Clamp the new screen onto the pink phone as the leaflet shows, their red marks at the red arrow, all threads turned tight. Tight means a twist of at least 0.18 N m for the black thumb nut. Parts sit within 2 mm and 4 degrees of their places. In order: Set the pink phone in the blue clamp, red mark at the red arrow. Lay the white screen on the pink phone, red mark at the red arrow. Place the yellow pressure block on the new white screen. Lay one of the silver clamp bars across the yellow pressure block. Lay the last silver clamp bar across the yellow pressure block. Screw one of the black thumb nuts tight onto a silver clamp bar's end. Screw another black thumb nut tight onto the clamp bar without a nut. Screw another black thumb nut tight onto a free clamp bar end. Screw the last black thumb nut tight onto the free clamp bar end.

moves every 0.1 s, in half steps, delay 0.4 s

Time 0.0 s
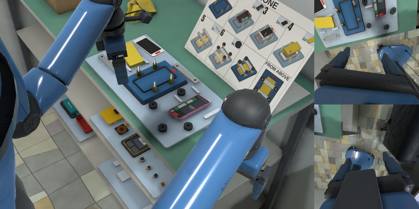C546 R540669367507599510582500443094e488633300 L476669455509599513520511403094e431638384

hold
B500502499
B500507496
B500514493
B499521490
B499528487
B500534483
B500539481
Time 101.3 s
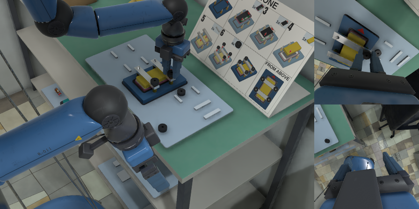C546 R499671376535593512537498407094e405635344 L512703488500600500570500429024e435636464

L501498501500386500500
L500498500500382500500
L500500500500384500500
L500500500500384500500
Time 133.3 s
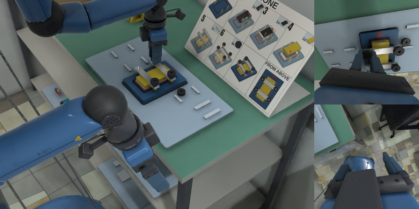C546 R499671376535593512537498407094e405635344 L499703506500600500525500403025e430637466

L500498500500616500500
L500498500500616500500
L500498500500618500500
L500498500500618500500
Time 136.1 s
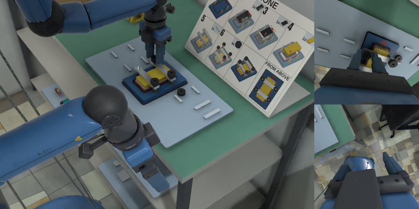C546 R499671376535593512537498407094e405635344 L499703506500600500581500441033e430637466

L500500500500384500500
L500500500500384500500
L500500500500384500500
L500498500500384500500
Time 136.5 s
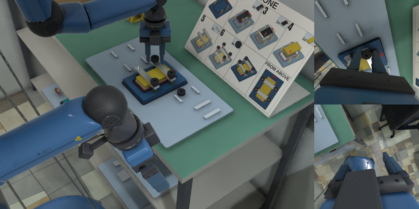C546 R499671376535593512537498407094e405635344 L499703506501600500597499525033e429637466

L500498500500382500500
L500500500499384499500
L500500500499384499500
L500500500499384501500
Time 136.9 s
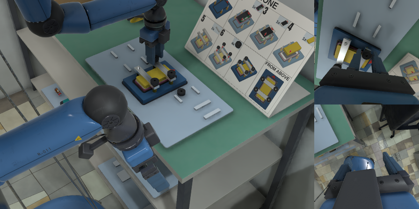C546 R499671376535593512537498407094e405635344 L499703506500600501552499586033e429637466

L500498500499384501500
L500500500500384500500
L499500499500382500500
L499500499500384500500
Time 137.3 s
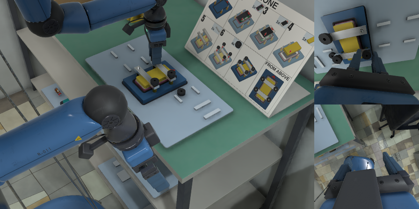C546 R499671376535593512537498407094e405635344 L499703506500600500455500589033e430637466

L500500500500384500500
L500500500500384500500
L500498500500384497500
L500498500501384499500
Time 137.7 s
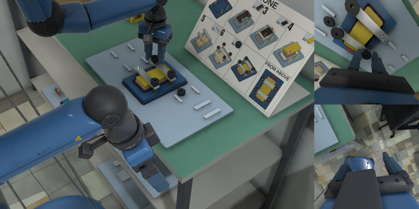C546 R499671376535593512537498407094e405635344 L499703506500600500402500521033e430637466

L499500501500384500500
L500500500499384499500
L500500500499392499500
L500500500500432500500
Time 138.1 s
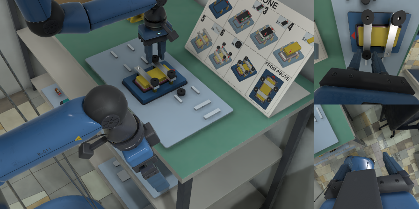C546 R499671376535593512537498407094e405635344 L499703506500600501422501437033e429637466

L500498500500476500500
hold
hold
L500500500500504500489
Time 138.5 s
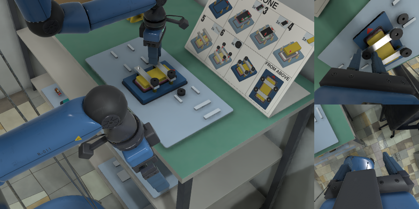C546 R499671376535593512537498407094e405635344 L499703506501600500484500401033e429637466

L500500500500516500500
L500500500500556500500
L500500500500596500500
L500500500501612501500
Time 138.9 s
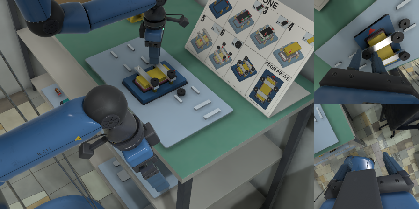C546 R499671376535593512537498407094e405635344 L499703506501600500485500401033e429637466

L500500500501614501500
L500500500500614500500
L500500500500616500494
L500500500500616500500
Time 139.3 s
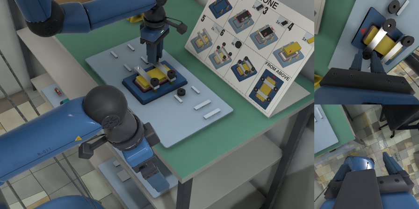C546 R499671376535593512537498407094e405635344 L499703506500600500430500428026e430637466

L500500500500616500500
L500500500500616500500
L500500500500616500500
L500500500500616500500
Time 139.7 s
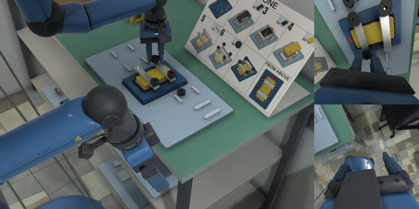C546 R499671376535593512537498407094e405635344 L499703506500600500400500508026e429637466

L500500500500616500500
L500500500500614500500
L500500500500614500500
L500500500500616500500
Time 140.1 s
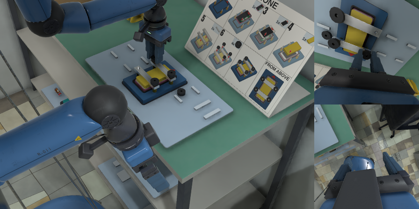C546 R499671376535593512537498407094e405635344 L499703506500600500444500583026e430637466

L500500500501616499500
L500500500501616499500
L500500500500616500500
L500500500501616499500
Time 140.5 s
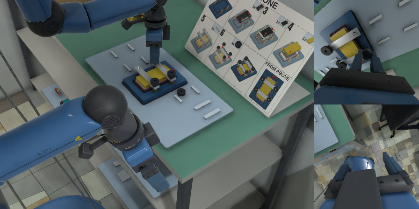C546 R499671376535593512537498407094e405635344 L499703506500600500528500596026e430637466

L500500500501616499500
L500500500501614499500
L500500500501614499500
L500500500501616499500
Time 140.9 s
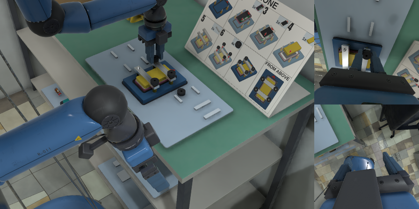C546 R499671376535593512537498407094e405635344 L499703506500600500592500538026e430637466

L500500500500608500510
L500500500500568500507
L500500500500520500500
L500500500500458500500
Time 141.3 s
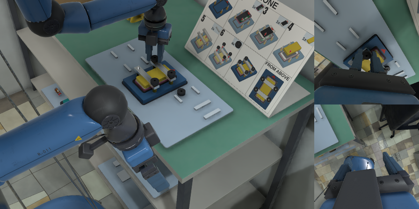C546 R499671376535593512537498407094e405635344 L499703506500600500593500463026e430637466

L500498500500408500500
L500498500500386500500
L500500500500382500500
L500500500500382500500
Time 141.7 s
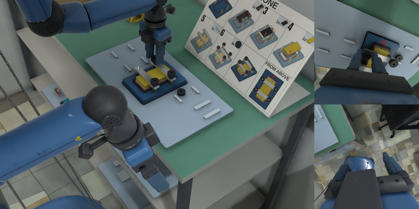C546 R499671376535593512537498407094e405635344 L499703506500600500580500440033e430637466

L500500500500384500500
L500500500500384500500
L499500499500382500500
L499500499500382500500
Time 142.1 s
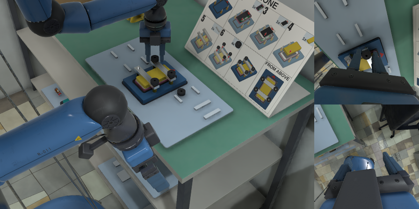C546 R499671376535593512537498407094e405635344 L499703506500600500597500524033e430637466

L500498500500384500500
L500498500500384500500
L500500500500384500500
L500500500499384499500
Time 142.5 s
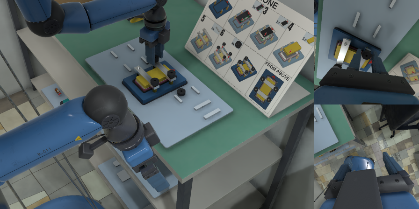C546 R499671376535593512537498407094e405635344 L499703506500600500542500591033e429637466

L500500500499384499500
L500500500500382500500
L500498500500382500500
L500498500500384500500
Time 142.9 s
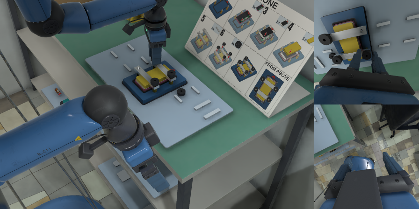C546 R499671376535593512537498407094e405635344 L499703506501600500456500590033e429637466

L500500500500384500500
L500500500499384499500
L500500500499384499500
L500500500500382500500
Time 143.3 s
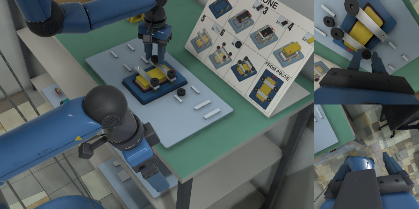C546 R499671376535593512537498407094e405635344 L499703506500600501402500521033e429637466

L500500500500390500485
L500500500500434500500
L500498500500478500500
L500498500
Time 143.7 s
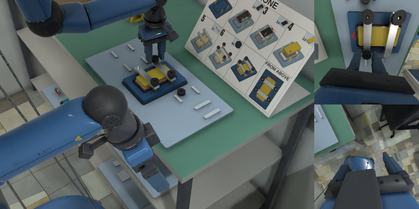C546 R499671376535593512537498407094e405635344 L499703506500600500422500437033e430637466

hold
hold
L500498500500508500500
L500498500500550500490
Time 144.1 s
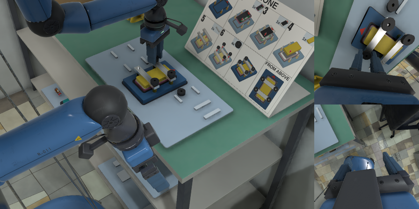C546 R499671376535593512537498407094e405635344 L499703506500600500444500417025e430637466

L500498500500594500500
L500498500500612500500
L500498500500614500500
L500498500500614500500
L500498500500616500500
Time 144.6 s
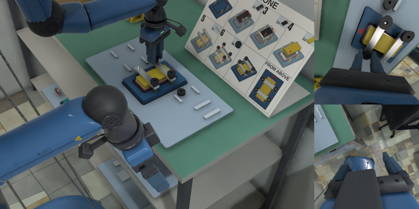C546 R499671376535593512537498407094e405635344 L499703506500600500424500434025e430637466

L500498500500616500500
L500498500500616500500
L500498500500616500500
L500498500500616500500
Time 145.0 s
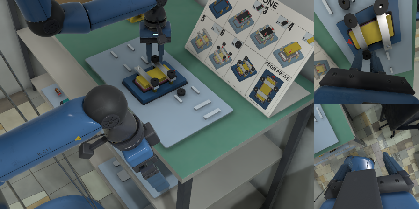C546 R499671376535593512537498407094e405635344 L499703506500600500401500516025e430637466

L500498500500616500500
L500498500500614500500
L500498500500616500500
L500498500500616500500
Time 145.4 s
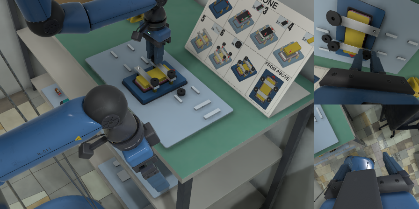C546 R499671376535593512537498407094e405635344 L498703506500600500441500581025e430637466

L500498500500616500500
L500498500500616500500
L500498500501616499500
L500498500501612499500
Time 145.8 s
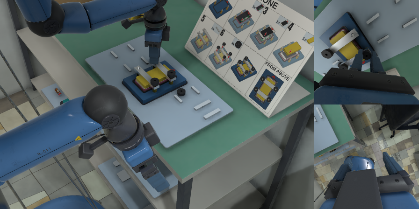C546 R499671376535593512537498407094e405635344 L498704506500600500536500593025e430637466

L500498500500588500500
L500498500500558500500
L500498500501532499500
hold
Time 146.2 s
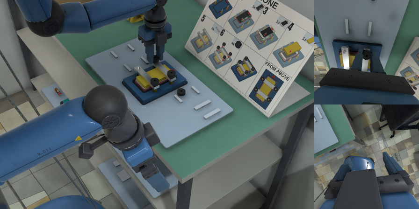C546 R499671376535593512537498407094e405635344 L499704506500600500595500532025e430637466

hold
hold
hold
hold
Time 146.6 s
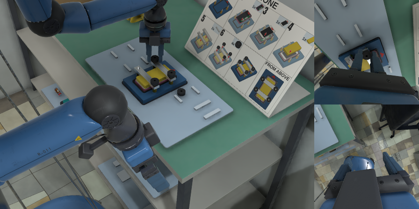C546 R499671376535593512537498407094e405635344 L499704506500600500600500497026e429637466

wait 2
L499498499500526500500
L499498499500546500511
L499498499500534500500
hold
L500498500
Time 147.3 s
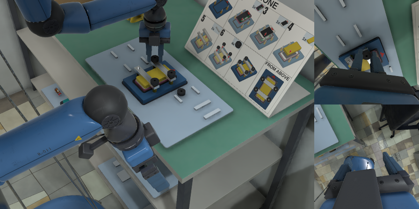C546 R499671376535593512537498407094e405635344 L499704506500600500600500494026e429637466

L500496500
L501478499500496500500
L503462494500486500500
L509468489500458500500
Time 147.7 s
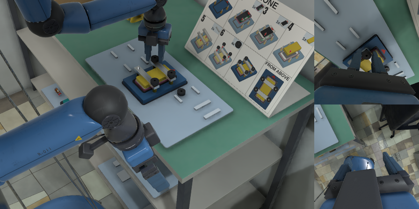C546 R499671376535593512537498407094e405635344 L499703506500600500597500475036e429637466

L515482481500430500500
L519490477500414500500
L521496475497406500500
L519500474497404500500
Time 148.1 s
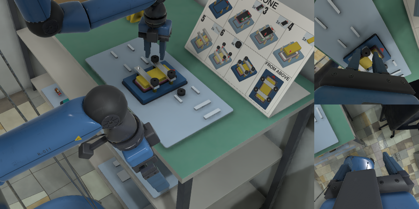C546 R499671376535593512537498407094e405635344 L499698505501600501599499484036e429637466

L519500474500404500500
L519500477500404500500
L519500477500404500500
L519500474500406500500
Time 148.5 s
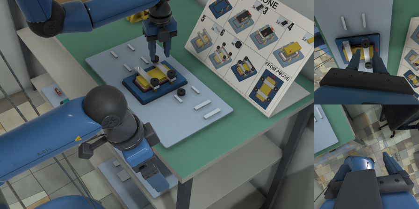C546 R499671376535593512537498407094e405635344 L503696500500600500587500549036e431637465

L519500474499406499500
L521498475499404499500
L521498475500404500500
L519500474500406500500
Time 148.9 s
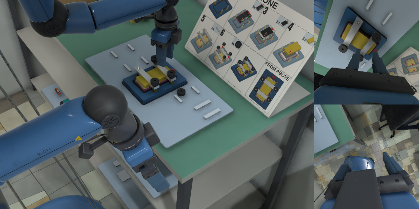C546 R499671376535593512537498407094e405635344 L508696494500600501532499595036e433637465

L518500475499406499500
L519498474499404499500
L521500475500404500500
L521500475500404500500
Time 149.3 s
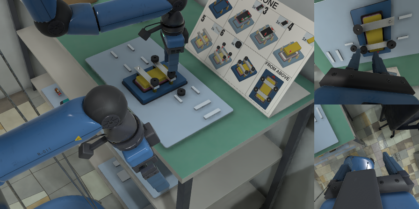C546 R499671376535593512537498407094e405635344 L512696489500600501469499595036e435636465

L519504477499408499500
L515524478499422499500
L510546485500442500500
L506550492500470500500
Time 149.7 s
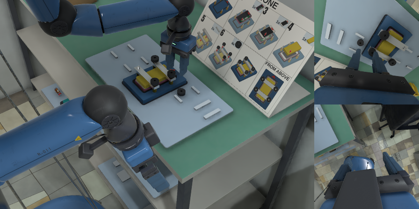C546 R499671376535593512537498407094e405635344 L516697484500600501414500550036e438636464

L501540499499490499500
L499522501
hold
hold
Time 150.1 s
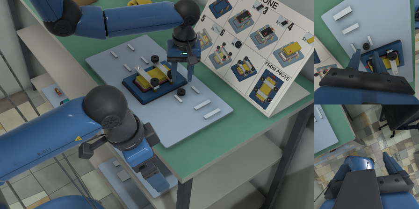C546 R499671376535593512537498407094e405635344 L520703479500600501400500491036e442635464

hold
hold
hold
hold
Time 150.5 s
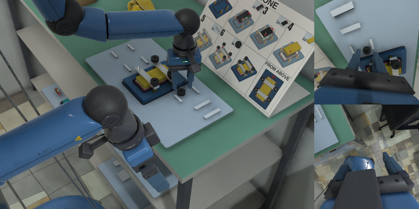C546 R499671376535593512537498407094e405635344 L520708479500600500401500489036e442635464

hold
L500518500
L500534500501502501500
L500534500
L501524501
L501512501
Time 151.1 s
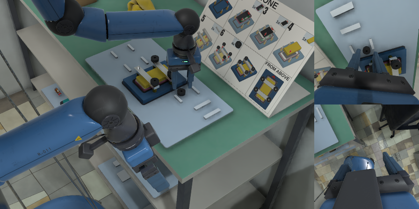C546 R499671376535593512537498407094e405635344 L520708479500600500401500489036e442635464

L499502501500500500483
hold
hold
hold
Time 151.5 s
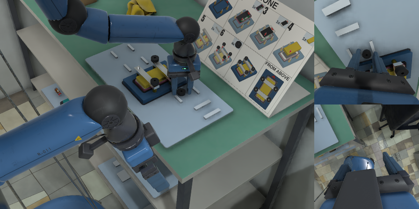C546 R499671376535593512537498407094e405635344 L520715479499600500400500490036e445634464

hold
hold
L500496500500500500492
L500480500
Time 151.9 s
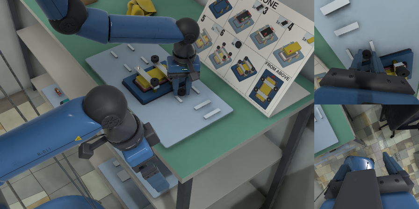C546 R499671376535593512537498407094e405635344 L520715479499600500400500490026e444634464

L500462500500498500500
L496440501500492500500
L489428505500482500500
L470436515500458500500
L451454524500432500500
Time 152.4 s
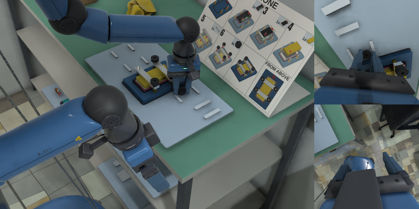C546 R499671376535593512537498407094e405635344 L520712479500600500400500490026e443634464

L441476531500416500500
L438492534499410501500
L437500532500408503500
L438502531501408501500
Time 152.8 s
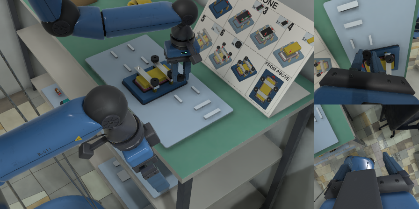C546 R499671376535593512537498407094e405635344 L517699481500600501404501473026e438636463

L440500532501410499500
L440500532500412500500
L444500528501418501500
L451502524501430501500
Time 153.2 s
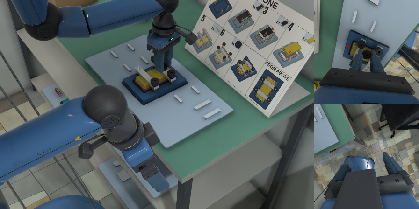C546 R499671376535593512537498407094e405635344 L502696489500600500449500414026e425638462

L468514516500454500500
L486524508500476500500
L496516504
hold
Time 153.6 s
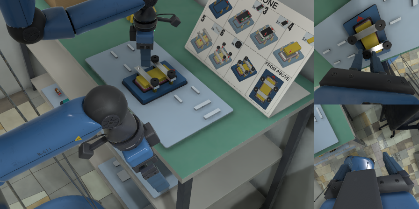C546 R499671376535593512537498407094e405635344 L489696495500600500511500401026e417639459

L500500500
hold
hold
hold
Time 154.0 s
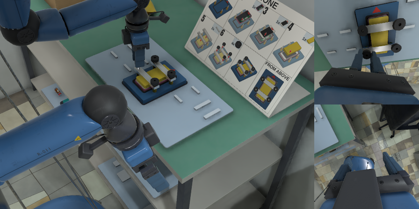C546 R499671376535593512537498407094e405635344 L486699497500600500527500404026e416639458

hold
L499500499
L497502497
L499504499
L499502499
L500502500
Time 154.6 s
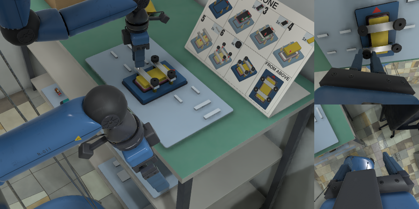C546 R499671376535593512537498407094e405635344 L485699497500600500527500404026e416639458

L500506500
L500510500
L500510500
L500506500
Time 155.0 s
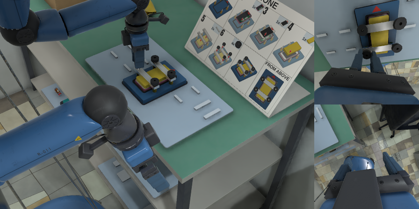C546 R499671376535593512537498407094e405635344 L485700497500600500527500404026e415639458

L500502500
hold
hold
hold
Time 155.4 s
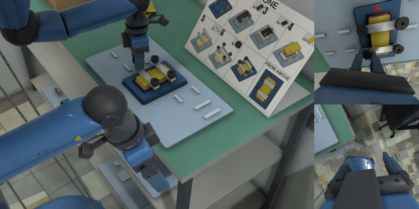C546 R499671376535593512537498407094e405635344 L485702497500600500527500404026e416639458

hold
L500502500
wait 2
L500502500500548500500
L500502500500598500500
L500502500500616500500
L501502499500618500500
L501502499500618500500
L501502499500616500500
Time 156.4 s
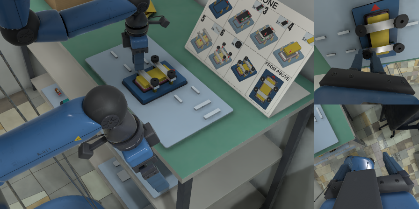C546 R499671376535593512537498407094e405635344 L485702497500600501502501400026e416639458

L501502499500616500500
L500502497499618501500
L500502497499618501500
L500502497500618500500
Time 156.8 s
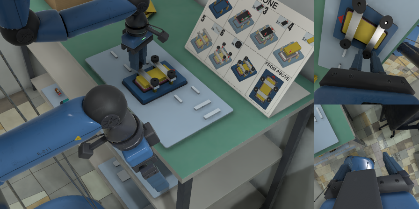C546 R499671376535593512537498407094e405635344 L485702497500600501431501427026e415639458

L500502497500618500500
L499502496499616501500
L499502496499616501500
L499502496500618503500
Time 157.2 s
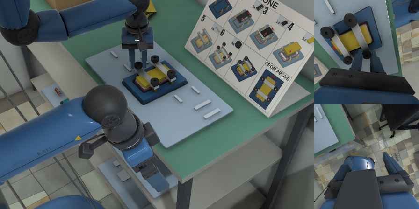C546 R499671376535593512537498407094e405635344 L486702497500600500400500507026e416639458

L497502497501618501500
L497502497500618500500
L497502497500616503500
L497502497501616501500
